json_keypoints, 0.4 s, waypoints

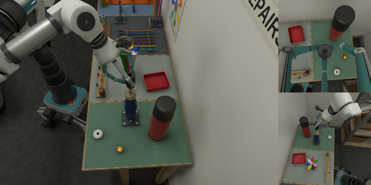R 647 -223 340, 42 13 -90, -18 -96 -22, 34, tips 0 -23 199, 20 12 199, -21 12 199. Base. Camera 788 -625 911, -13 53 -84, 95 30 4
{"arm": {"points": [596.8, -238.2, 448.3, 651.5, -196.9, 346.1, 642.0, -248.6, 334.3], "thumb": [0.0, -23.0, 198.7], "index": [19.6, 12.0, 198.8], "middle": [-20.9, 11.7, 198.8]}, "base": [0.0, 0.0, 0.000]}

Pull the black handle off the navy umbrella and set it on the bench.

{"arm": {"points": [568.1, -233.2, 495.5, 622.4, -200.0, 391.9, 614.9, -237.4, 383.4], "thumb": [0.0, -3.8, 192.5], "index": [-3.4, -3.9, 189.8], "middle": [3.7, -1.7, 189.7]}, "base": [-0.1, -0.8, 0.000]}
